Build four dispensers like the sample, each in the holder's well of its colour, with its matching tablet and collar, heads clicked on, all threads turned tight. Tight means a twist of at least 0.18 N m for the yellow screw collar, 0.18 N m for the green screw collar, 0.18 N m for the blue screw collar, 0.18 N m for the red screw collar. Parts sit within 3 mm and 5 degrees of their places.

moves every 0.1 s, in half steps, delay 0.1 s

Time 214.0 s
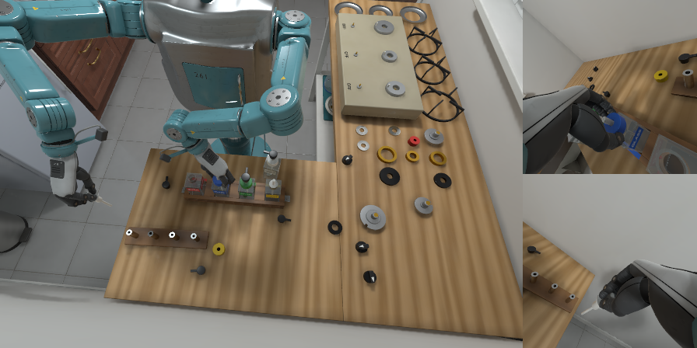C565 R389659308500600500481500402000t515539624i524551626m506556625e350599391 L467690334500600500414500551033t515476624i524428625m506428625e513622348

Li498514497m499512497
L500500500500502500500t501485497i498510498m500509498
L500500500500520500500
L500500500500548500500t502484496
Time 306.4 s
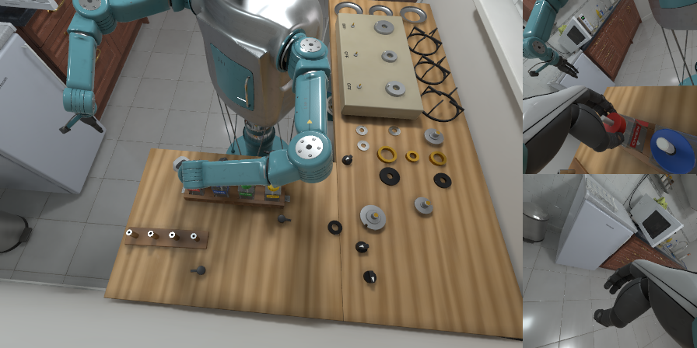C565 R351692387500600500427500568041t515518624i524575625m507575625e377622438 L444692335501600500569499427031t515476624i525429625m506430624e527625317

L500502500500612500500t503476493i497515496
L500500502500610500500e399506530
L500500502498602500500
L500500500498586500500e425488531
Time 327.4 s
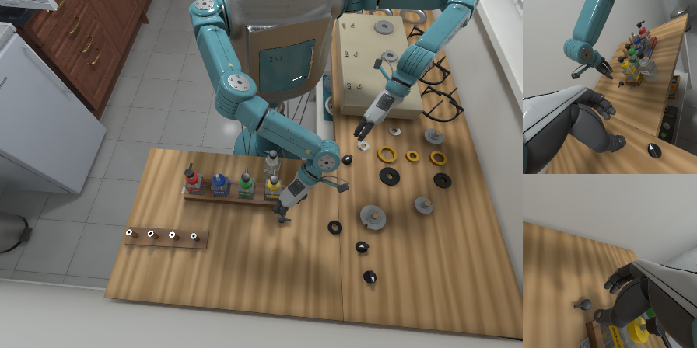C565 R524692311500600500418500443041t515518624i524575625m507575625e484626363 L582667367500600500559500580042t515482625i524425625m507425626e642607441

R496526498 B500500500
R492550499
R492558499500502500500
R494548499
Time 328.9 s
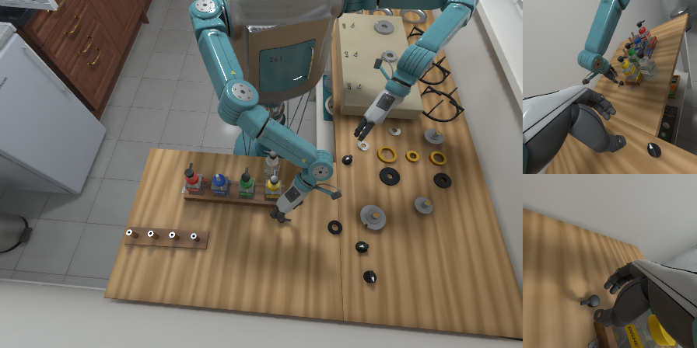C565 R522704311500600500418500443041t515518624i524575625m507575625e485633363 L582667367500600500559500581042t515482625i524425625m507425626e642607441

hold
hold
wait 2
R489518493
R478536486
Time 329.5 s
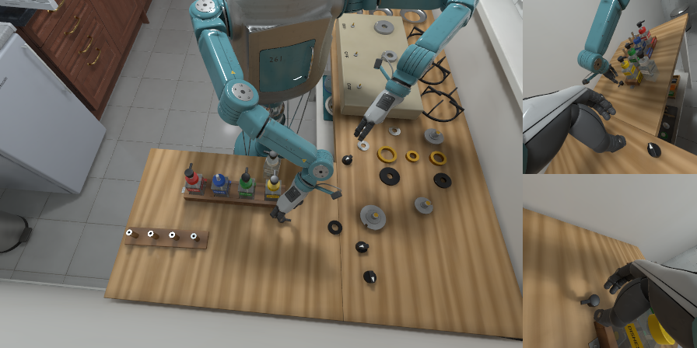C565 R523704311500600500418500443041t515518624i524575625m507575625e485633363 L582667367500600500559500581042t515482625i524425625m507425626e642607441

R482546488
R491544493t500503500i500498500m500497500
R498542498t500505500i500496500m500495500
R500536500t500507500i500493500m500493500
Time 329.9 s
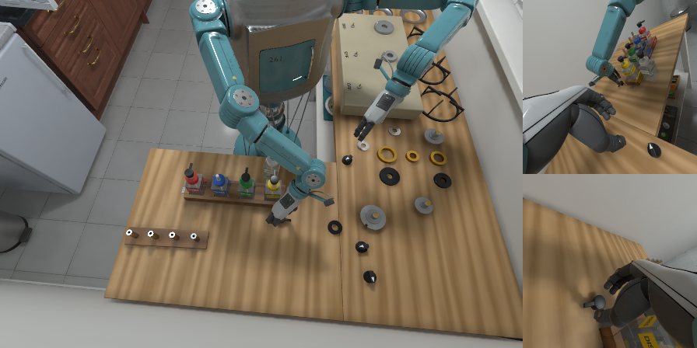C565 R519714309500600500418500443039t515520624i524574625m507574625e485639364 L582667367500600500559500581042t515482625i524425625m507425626e642607441

R500524500t500511500i500489500m500489500
Rt500510500i500490500m500493500
R500502500t500505499i500498499m500497499
Rt501513496i499495498m499494497
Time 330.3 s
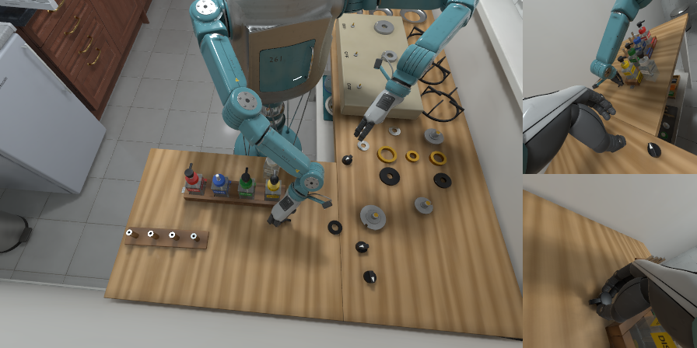C565 R519718309500600500418500443021t515528625i524565626m507565626e487643366 L582667367500600500559500581042t515482625i524425625m507425626e642607441

Rt503522492i498491496m499490495
Rt503522492i498489497m499489496
R500496500t502523492i498487496m500488495
R500474500t502522492e493476493
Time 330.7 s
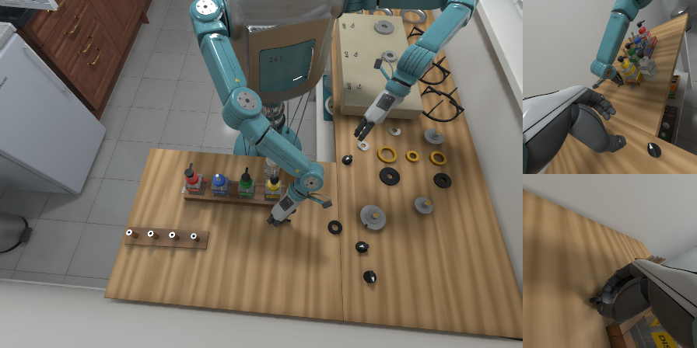C565 R519718309500600500418500443019t516531623i524565625m506564625e487643366 L582667367500600500559500581042t515482625i524425625m507425626e642607441

R500448500e486458486
R500422500
R498406500
R500396500
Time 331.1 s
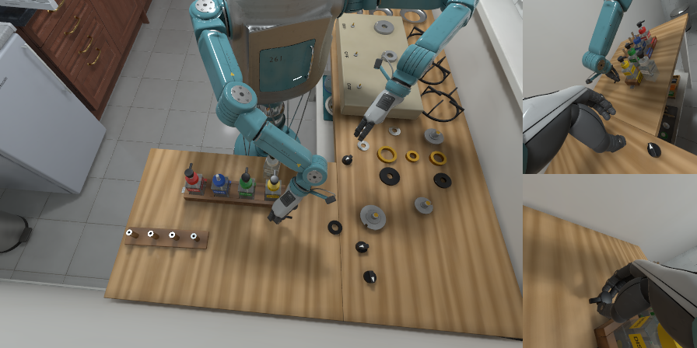C565 R519705309500600500418500443019t516530624i524565625m506564625e484635363 L582667367500600500559500581042t515482625i524425625m507425626e642607441

R500396500
R500396502e487440495
R494400503500498502500e484434500
R479418507500484502500e455442495
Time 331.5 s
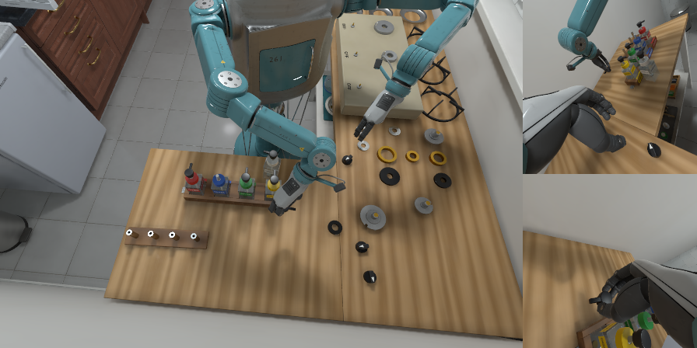C565 R519682309500600500418500443019t516530624i524565625m506564625e479622361 L582667367500600500559500581042t515482625i524425625m507425626e642607441

R463440514502466500500
R446464520502452500500
R434482524500442500500
R431494526500436500500
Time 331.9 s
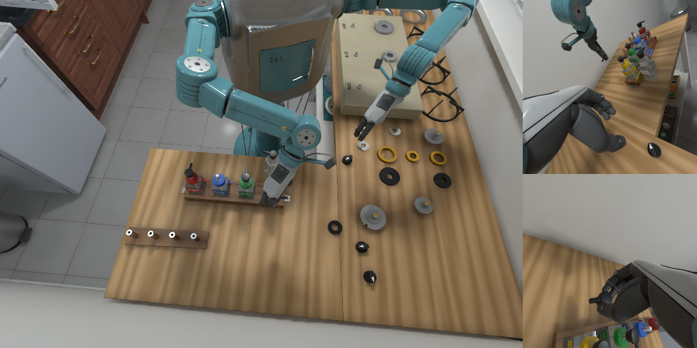C565 R510671312500600500437500423019t516530624i524565625m506564625e463611360 L582667367500600500559500580042t515482625i524425625m507425626e642607441

R431496528502436500500e368488526
R429496531502436500500e372496539
R429494531502436500500e373506549
R429496529500436500500e382516558
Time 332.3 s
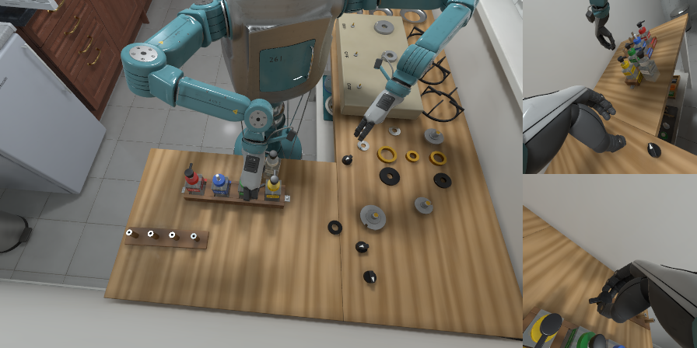C565 R494670318500600500480500402019t516530624i524565625m506564625e434609365 L582667367500600500559500581042t515482625i524425625m507425626e642607441

R429494527500436500500e385522570
R427496527502436500500e398526576
R429496527502436500500
R431496526500436500500
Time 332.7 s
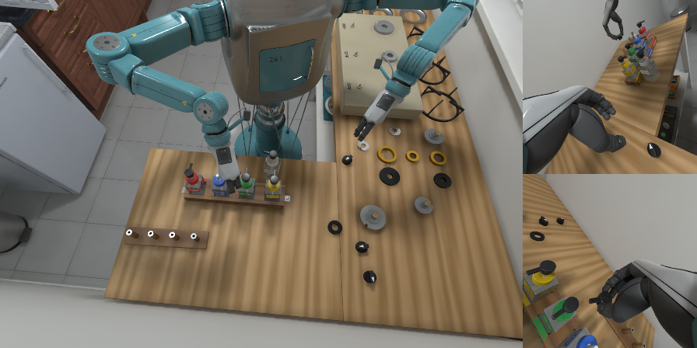C565 R479669324500600500528500404019t516530624i524565625m506564625e409613380 L582667367500600500559500581042t515482625i524425625m507425626e642607441

R437502526500440502500
R456516517500454502500t501522492m499488496
R475528507500472502500
R490524501500488502500
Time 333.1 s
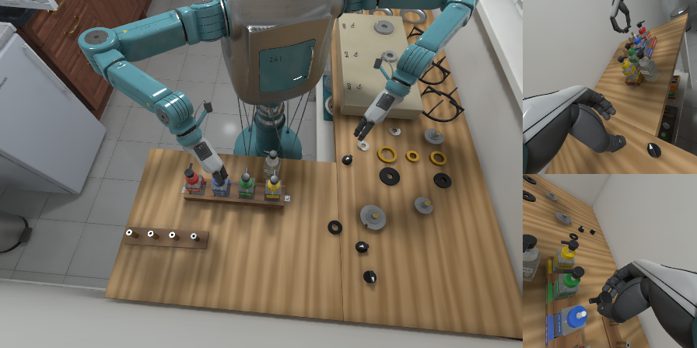C565 R467671329500600500562500422018t515531624i524565625m506564625e397620394 L582667367500600500559500581042t515482625i524425625m507425626e642607441

R496510500500496500500
hold
hold
hold
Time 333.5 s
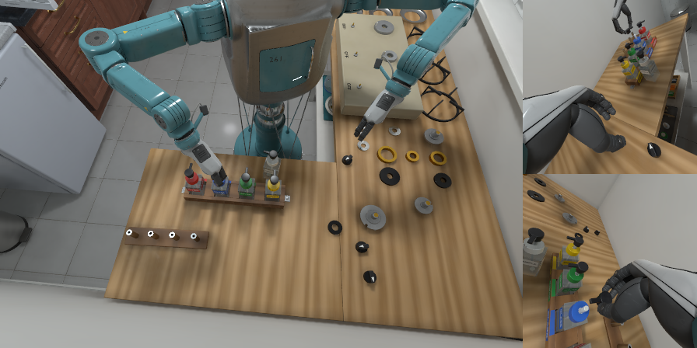C565 R467673329500600500565500424018t515531624i524565625m506564625e396621395 L582667367500600500559500581042t515482625i524425625m507425626e642607441

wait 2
R500508514
R499518528502500500500
R499522526
R498522516
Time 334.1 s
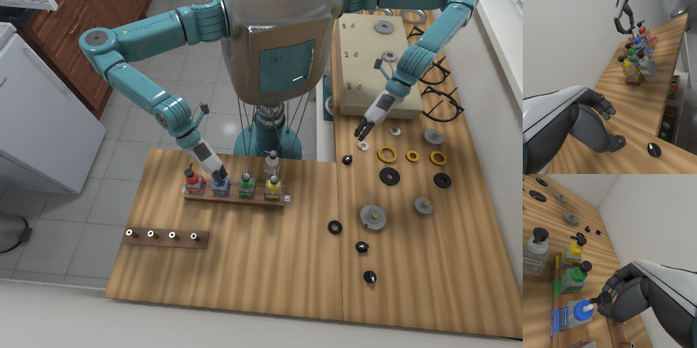C565 R467675332500600500565500424018t515531624i524565625m506564625e395622396 L582667367500600500559500581042t515482625i524425625m507425626e642607441

R499522508
R500522502
R500520500
R500522500
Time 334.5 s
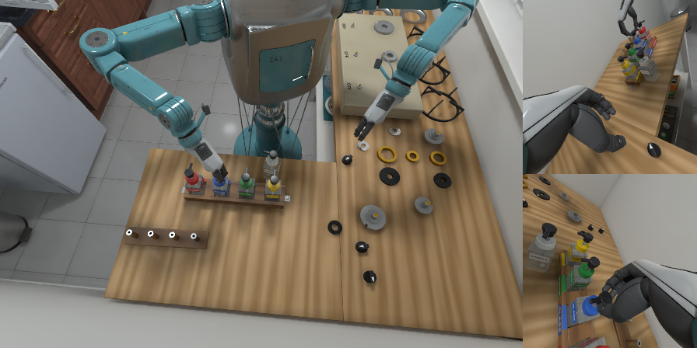C565 R466679334500600500565500424018t515531624i524564625m505564625e394623397 L582667367500600500559500581042t515482625i524425625m507425626e642607441

R498526500
R498528500
R498522500
hold
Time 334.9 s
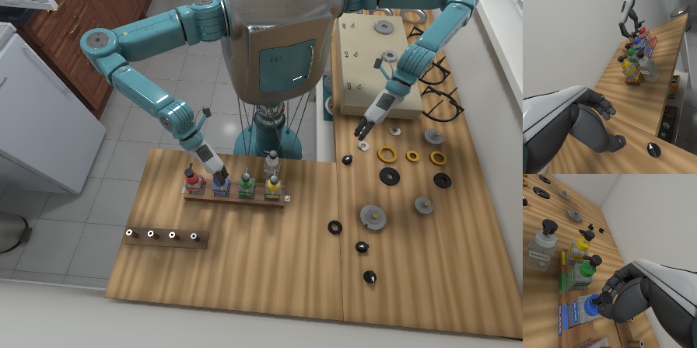C565 R467681334501600499565499424018t514530624i524563624m505563625e394624397 L582667367500600500559500581042t515482625i524425625m507425626e642607441

hold
R498512500
R498502500
R498496500
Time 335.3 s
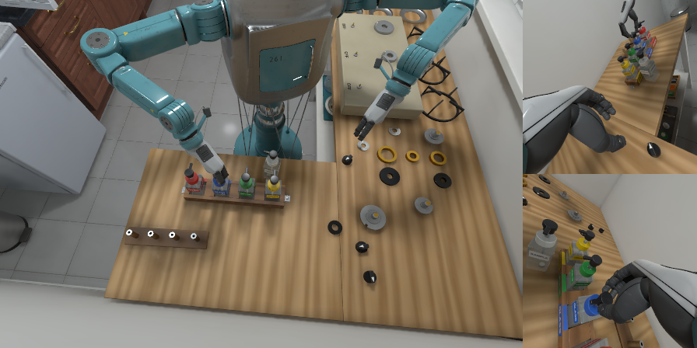C565 R467681334501600500565499424018t514529624i524563624m505563625e394624397 L582667367500600500559500581042t515482625i524425625m507425626e642607441

R498490500
R500488500
hold
R500498500
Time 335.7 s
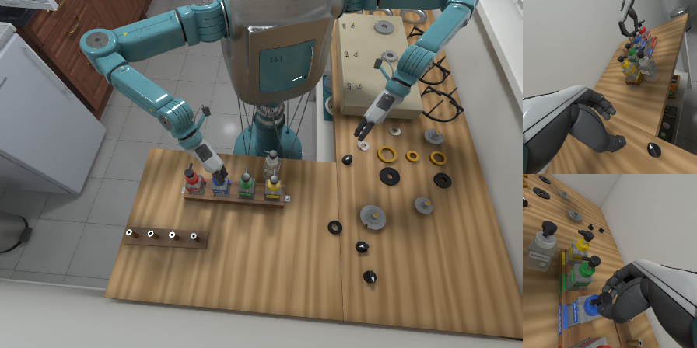C565 R466680334500600500565500424018t514530624i524563624m505563625e394623397 L582667367500600500559500581042t515482625i524425625m507425626e642607441

hold
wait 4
R500504500t502512497i499495499m500494498
R500508500t500499500i500499500m500499500
R500508500i500501500m500501500
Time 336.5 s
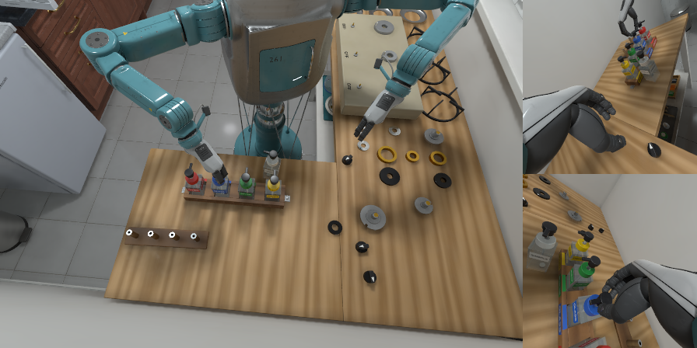C565 R466680334500600500565500424019t514529624i524564625m505564625e394623397 L582667367500600500559500581042t515482625i524425625m507425626e642607441

Rt500499500i500501500m500502500
Rt500499500i500502500m500502500
Rt500498500i500503500m500503500
Rt500491500i500509500m500509500
Rt501492500m501509500
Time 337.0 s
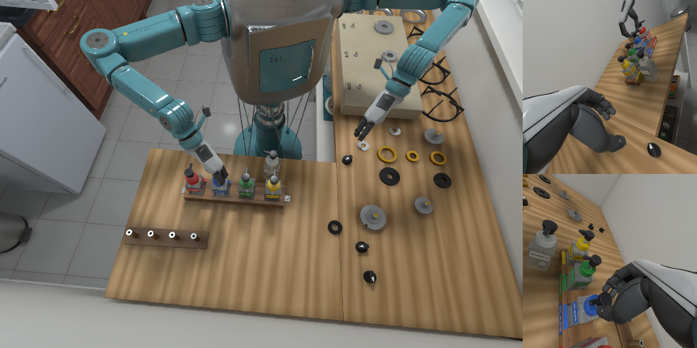C565 R466681334500600500565500424025t514526624i524566625m505566625e394624397 L582667367500600500559500581042t515482625i524425625m507425626e642607441

hold
Ri500502500
hold
hold
hold
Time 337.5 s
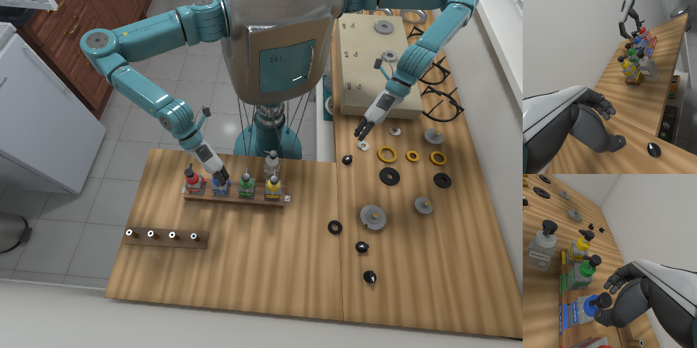C565 R466681334500600500565500424041t515518624i524575625m506575625e394624397 L582667367500600500559500581042t515482625i524425625m507425626e642607441

hold
R500480502
R500460504
R501440508
R500428514
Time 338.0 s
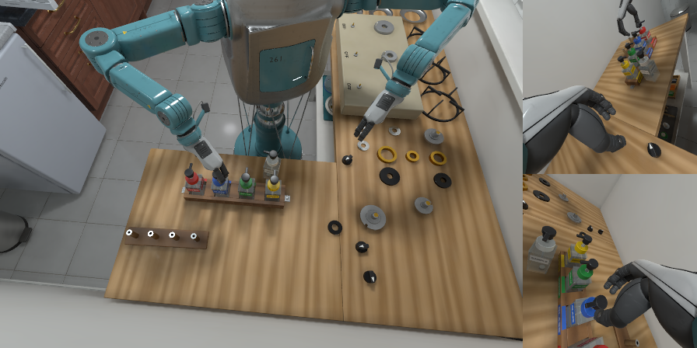C565 R466675335500600500565500424041t515518624i524575625m506575625e394623398 L582667367500600500559500581042t515482625i524425625m507425626e642607441

R498422518
R498426520
R500442516
R499460510
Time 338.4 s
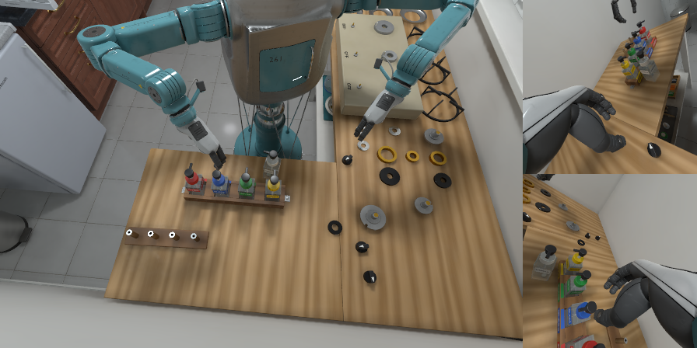C565 R466659339500600500565500424041t515518624i524575625m506575625e393622400 L582667367500600500559500581042t515482625i524425625m507425626e642607441

R501480506
R500494502
hold
hold
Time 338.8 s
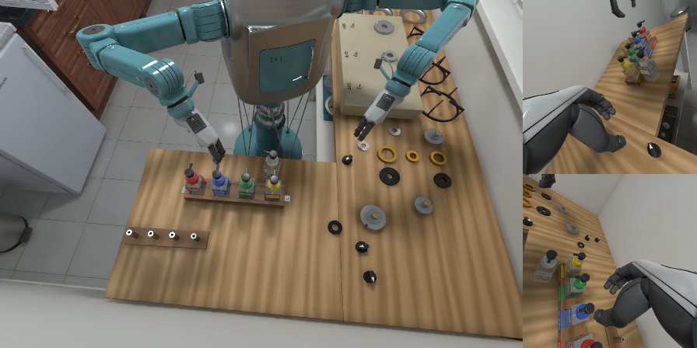C565 R466655340500600500565500424041t515518624i524575625m506575625e393621400 L582667367500600500559500581042t515482625i524425625m507425626e642607441

hold
hold
hold
hold
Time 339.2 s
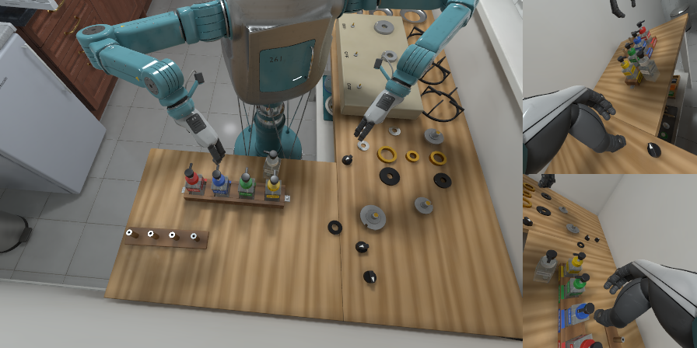C565 R466655340500600500565500424041t515518624i524575625m506575625e393621400 L582667367500600500559500581042t515482625i524425625m507425626e642607441

hold
hold
hold
hold
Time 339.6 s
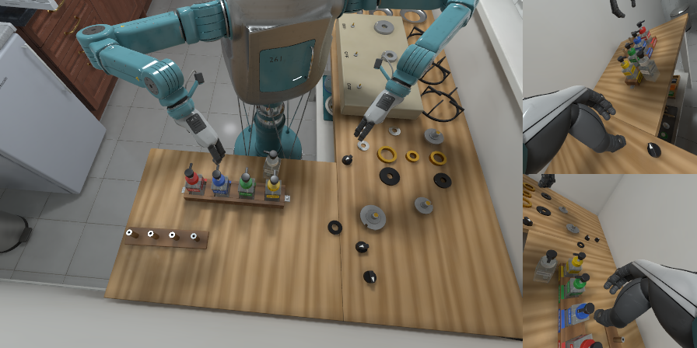C565 R466655340500600500565500424041t515518624i524575625m506575625e393621400 L582667367500600500559500581042t515482625i524425625m507425626e642607441

done
